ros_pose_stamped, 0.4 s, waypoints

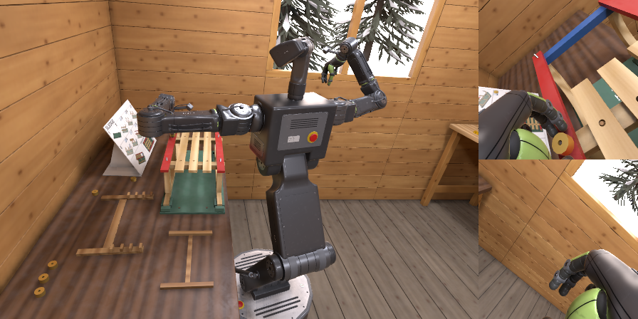R 360 -402 479, 0 0 -100, 98 -18 0, 34, tips 15 22 125, 24 71 126, 6 72 126, -10 40 66, -22 39 60. L 440 405 218, 0 1 -100, -97 25 0, 31, tips 15 -24 124, 24 -69 125, 6 -70 126, -10 -40 66, -22 -39 60. Base. Camera -917 617 831, 80 -35 -48, -36 -93 7
right_pose: {position: {x: 0.3598, y: -0.4021, z: 0.4790}, orientation: {x: -0.767, y: -0.642, z: 0.001, w: 0.000}}
right_gripper: {position: 0.0342}
right_thumb: {thumb_x: 0.0152, thumb_y: 0.0222, thumb_z: 0.1247}
right_index: {index_x: 0.0241, index_y: 0.0711, index_z: 0.1259}
right_middle: {middle_x: 0.0060, middle_y: 0.0716, middle_z: 0.1255}
right_ring: {ring_x: -0.0098, ring_y: 0.0400, ring_z: 0.0659}
right_little: {little_x: -0.0215, little_y: 0.0388, little_z: 0.0598}
left_pose: {position: {x: 0.4396, y: 0.4051, z: 0.2182}, orientation: {x: -0.613, y: 0.790, z: 0.001, w: 0.003}}
left_gripper: {position: 0.0305}
left_thumb: {thumb_x: 0.0147, thumb_y: -0.0243, thumb_z: 0.1241}
left_index: {index_x: 0.0239, index_y: -0.0693, index_z: 0.1249}
left_middle: {middle_x: 0.0058, middle_y: -0.0704, middle_z: 0.1256}
left_ring: {ring_x: -0.0102, ring_y: -0.0400, ring_z: 0.0661}
left_little: {little_x: -0.0217, little_y: -0.0388, little_z: 0.0598}
base: {forward: 0.0000, left: 0.0000, turn_left: 0.000}

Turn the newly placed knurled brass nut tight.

right_pose: {position: {x: 0.3598, y: -0.4021, z: 0.4791}, orientation: {x: -0.768, y: -0.640, z: 0.002, w: 0.002}}
right_gripper: {position: 0.0346}
right_thumb: {thumb_x: 0.0152, thumb_y: 0.0220, thumb_z: 0.1247}
right_index: {index_x: 0.0241, index_y: 0.0715, index_z: 0.1259}
right_middle: {middle_x: 0.0059, middle_y: 0.0713, middle_z: 0.1256}
right_ring: {ring_x: -0.0099, ring_y: 0.0399, ring_z: 0.0659}
right_little: {little_x: -0.0211, little_y: 0.0387, little_z: 0.0593}
left_pose: {position: {x: 0.4420, y: 0.4047, z: 0.2193}, orientation: {x: -0.844, y: 0.536, z: -0.002, w: 0.004}}
left_gripper: {position: 0.0308}
left_thumb: {thumb_x: 0.0148, thumb_y: -0.0242, thumb_z: 0.1241}
left_index: {index_x: 0.0239, index_y: -0.0694, index_z: 0.1248}
left_middle: {middle_x: 0.0057, middle_y: -0.0704, middle_z: 0.1256}
left_ring: {ring_x: -0.0102, ring_y: -0.0399, ring_z: 0.0661}
left_little: {little_x: -0.0214, little_y: -0.0388, little_z: 0.0598}
base: {forward: -0.0001, left: -0.0001, turn_left: -0.001}
